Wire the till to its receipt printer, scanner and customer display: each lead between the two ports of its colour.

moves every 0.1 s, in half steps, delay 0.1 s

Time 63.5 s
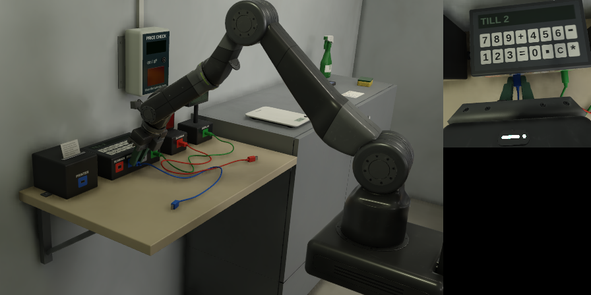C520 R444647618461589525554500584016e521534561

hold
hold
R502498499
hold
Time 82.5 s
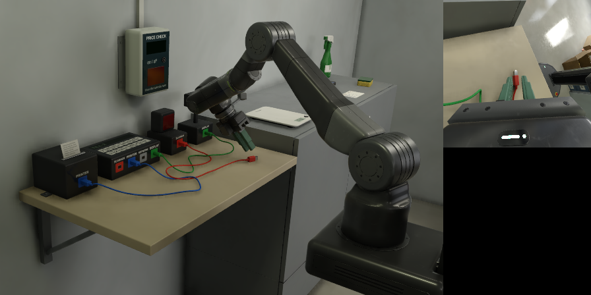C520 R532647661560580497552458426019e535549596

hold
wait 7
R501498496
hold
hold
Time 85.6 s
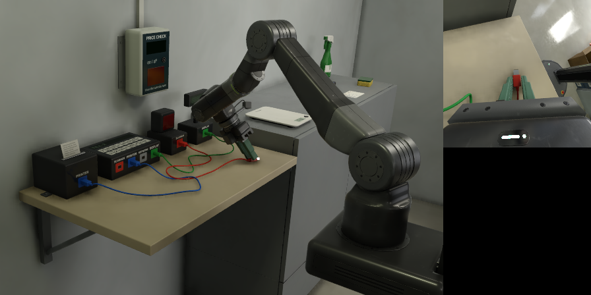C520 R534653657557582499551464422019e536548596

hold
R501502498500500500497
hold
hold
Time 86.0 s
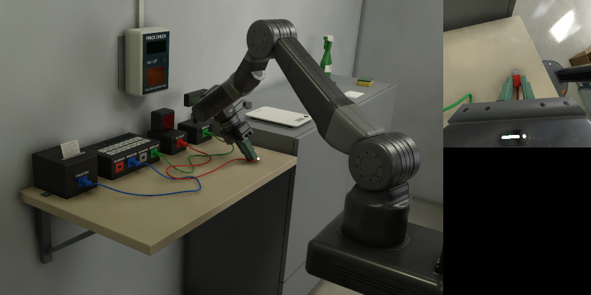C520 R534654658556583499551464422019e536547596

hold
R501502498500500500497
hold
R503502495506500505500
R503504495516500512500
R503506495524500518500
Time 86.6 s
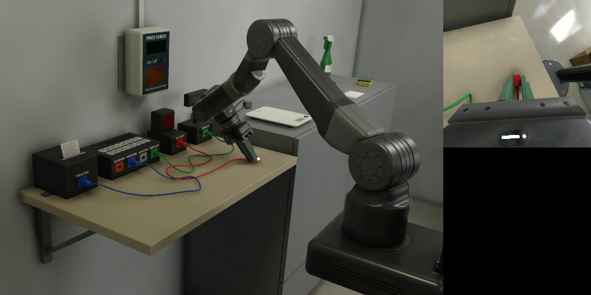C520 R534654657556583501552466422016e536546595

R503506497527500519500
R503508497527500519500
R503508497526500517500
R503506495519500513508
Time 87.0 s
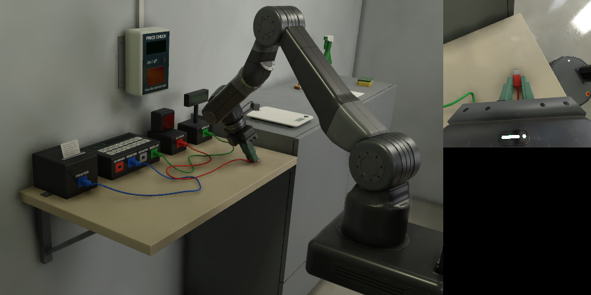C520 R534654657544588518555489417017e540537591

R503506495509500508500
hold
hold
hold
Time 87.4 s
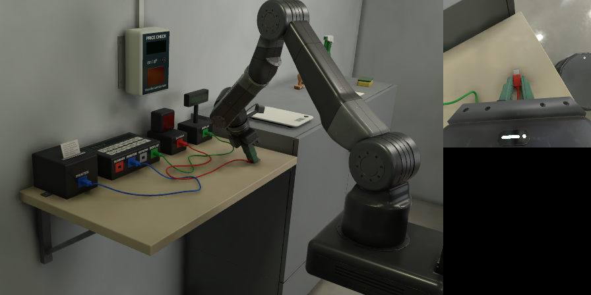C520 R534655657539588527555501417017e541534589

hold
R503486495498502501490
R500466494498500501500
R491446492500492500500
R481442485500484500500
R467452474500474500500
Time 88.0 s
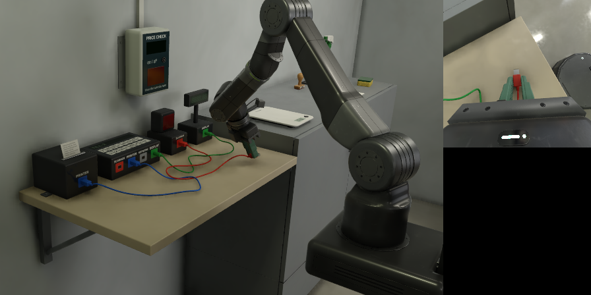C520 R534650656538589526556500417017e543530586

R456466465500466500500
R449482461500464500500
R446492460500464500500
R446498460500464500500
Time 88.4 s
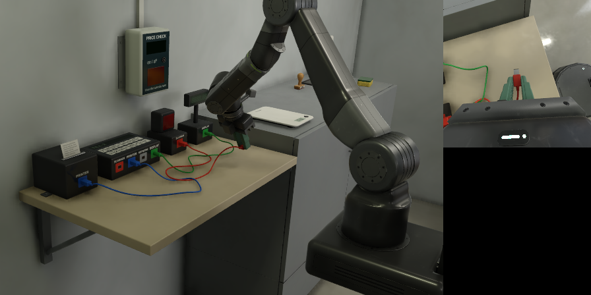C520 R526641651532589534572500431016e543523577

R446498458500464500500
R446498458500464500500
R446498458500464500500
R446498458501464502500
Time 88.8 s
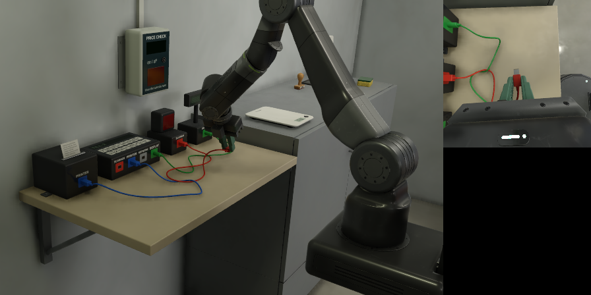C520 R514641642522588541589500453016e540521570

R446500458501464502500
R446500458500464500500
R446498458500464500500
R446498458498464501500
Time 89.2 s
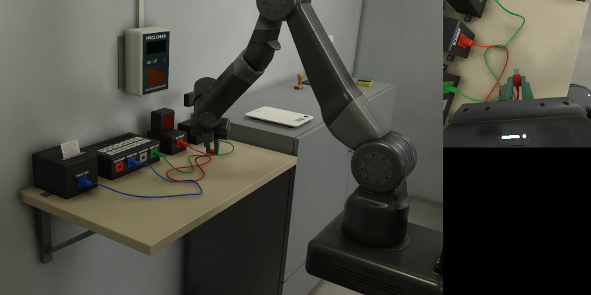C520 R499641632508588546599500483016e538520564

R448498457498464501500
R445498456500464500500
R445498456500464500500
R445498456501464502500
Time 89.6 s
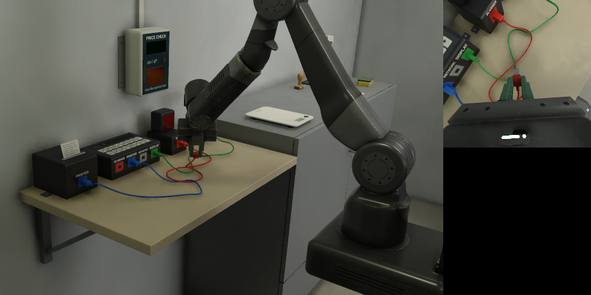C520 R487640623495589546599500511016e536519558

R447498455501464502500
R447498455500464500500
R447498455498464501500
R447500455498464501500
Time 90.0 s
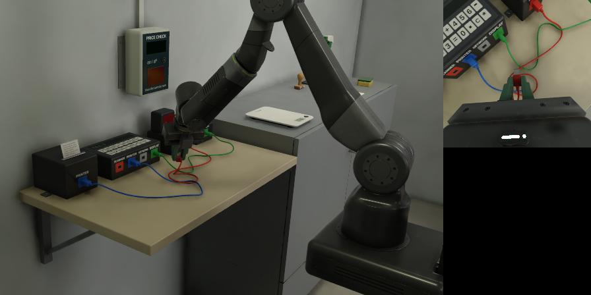C520 R476640614484588544594500534016e533519554

R448500457500464500500
R444502458500464500500
R443506463500464500500
R440512472501464502500
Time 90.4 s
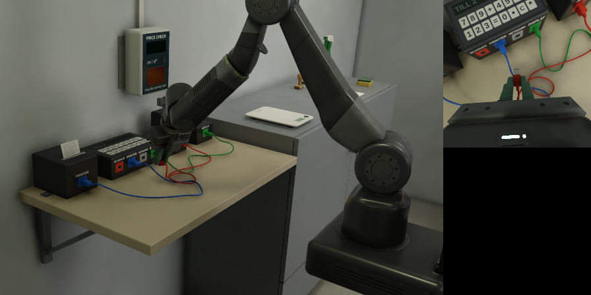C520 R464640605473589538581500559016e530521550

R440520482501466502500
R448526493498470501500
R457526502500476500500
R473518508500484500500
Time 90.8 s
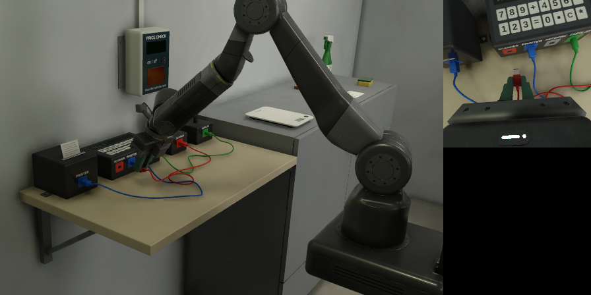C520 R449645600463589528561500579016e524526550

R487510506500492500500
R495502504
hold
hold
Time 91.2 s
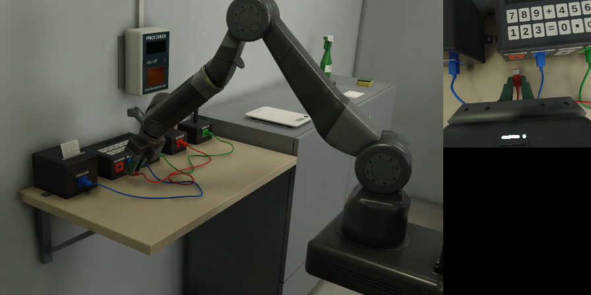C520 R444648601461589525554500584016e521530552

hold
hold
R502498499500498500500
hold
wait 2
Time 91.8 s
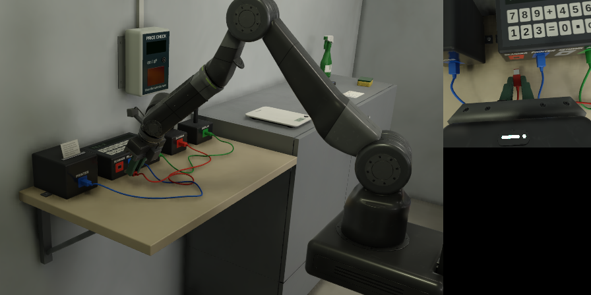C520 R444648601461589525554500584016e521530552

hold
hold
R502498501
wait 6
R497494505
R492490509
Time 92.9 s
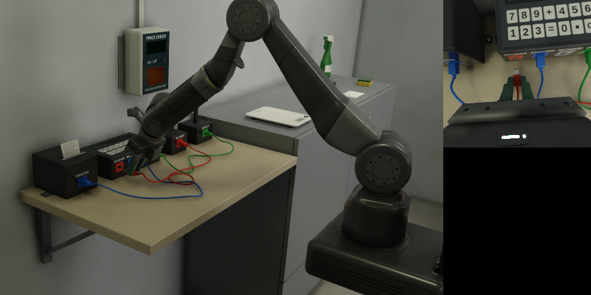C520 R444648602461589525554500584016e521530552

R487492512
R485498513
R486498510
R490498507
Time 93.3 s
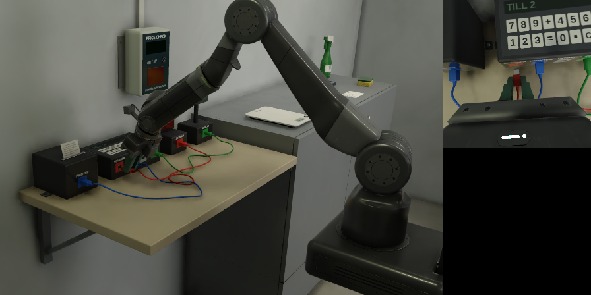C520 R441647604461589525554500584016e520531553

R493498504
R493498504
R492498507
R492500507501500502500
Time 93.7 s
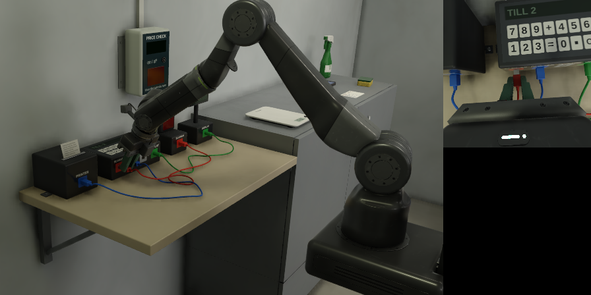C520 R439647605461589525554500584016e519533554

hold
hold
R490500507
R483502511501500504500
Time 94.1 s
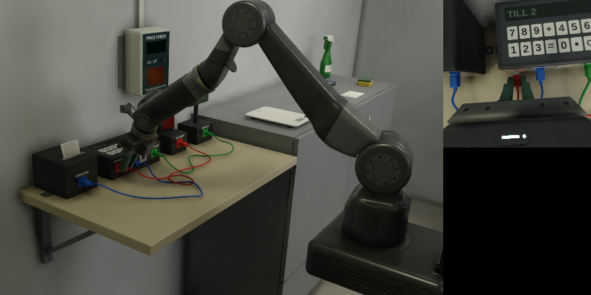C520 R438647606461589525554500584016e519533554

R481502514
R477504515504500505500
hold
hold
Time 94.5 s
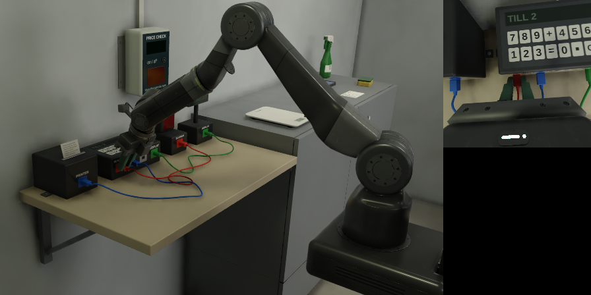C520 R437647607460588525554500584016e518535555

R493502506501500502500
R501502502500500500500
R504500499
R506500498
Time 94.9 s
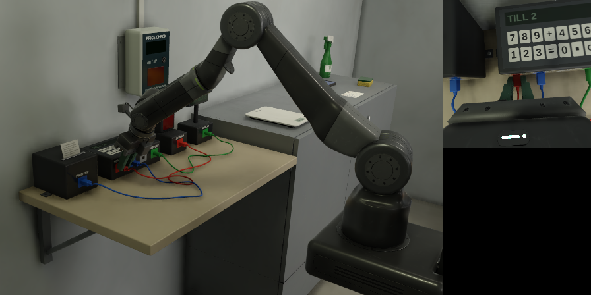C520 R437647607460588525554500584016e518535555

hold
hold
R506500498499500498512
hold
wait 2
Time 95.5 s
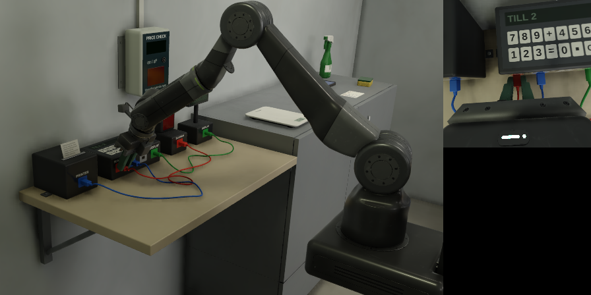C520 R437647607460588525554500584016e518534554

hold
hold
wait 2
R511484495
R521466487499500498500
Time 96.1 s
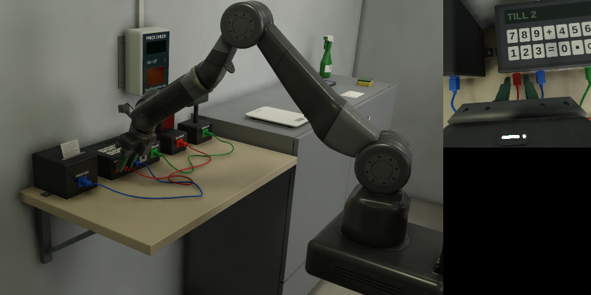C520 R437647607461589525554500584028e518534554

R535446479497500497500
R546436472497500497540
R555434467499500496540
R559436466499500496540
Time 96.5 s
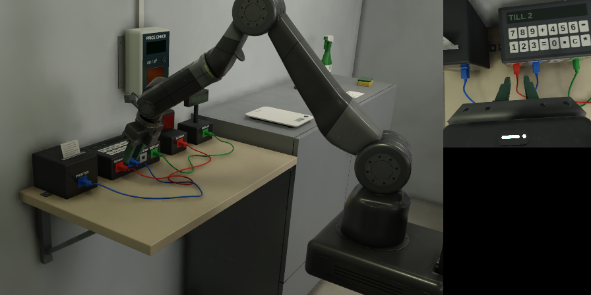C520 R444637602463590524554500584028e526525551

R560440463497500497540
R558444464497500497540
R548456471499500496526
R534470480499500496500
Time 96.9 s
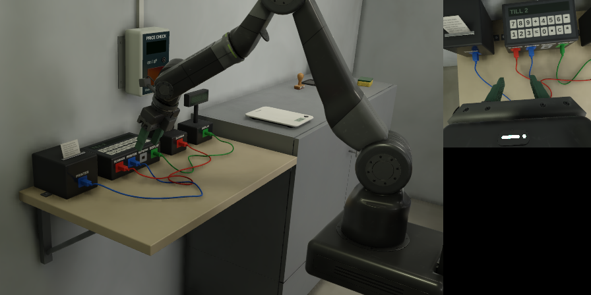C520 R456624594465591522554500584066e539513544

R516486491
hold
hold
R502498499
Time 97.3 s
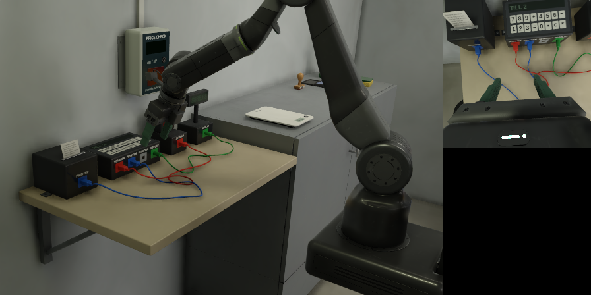C520 R461620592466591522554500584071e543509542

hold
hold
hold
hold
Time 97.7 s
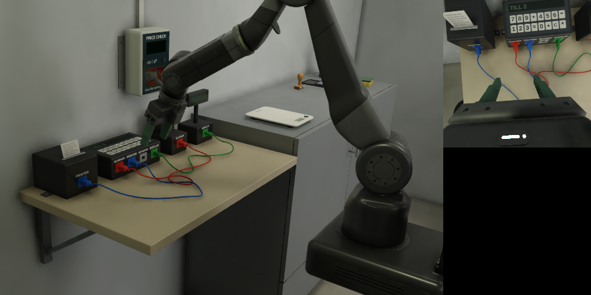C520 R461620592466592522554500584071e544509542

hold
hold
hold
hold
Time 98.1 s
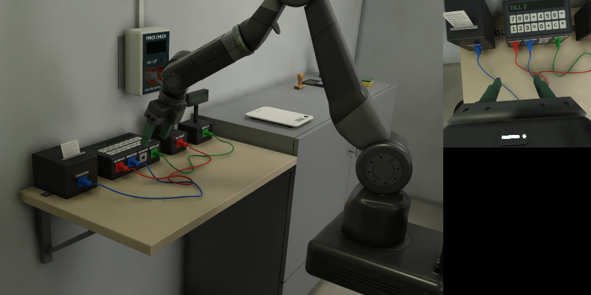C520 R461620592466592522554500584071e543509542

done
